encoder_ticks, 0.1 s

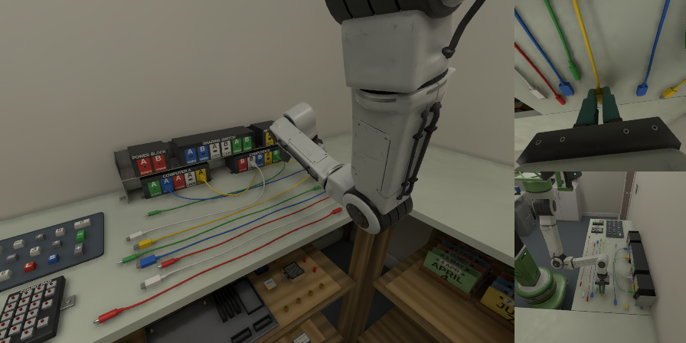R joints 85 21 -79 104 -4 -105 81, 700 -303 46, 2 -42 -91, 100 4 0, 14. Torso joints 550. Base. Camera 167 245 419, 78 -44 -45, -51 -86 -3
3017,2292,1145,3237,2007,858,2966,14,550,0,0,2048

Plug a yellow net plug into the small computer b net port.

3024,2316,1115,3251,2041,883,2905,0,550,0,0,2048
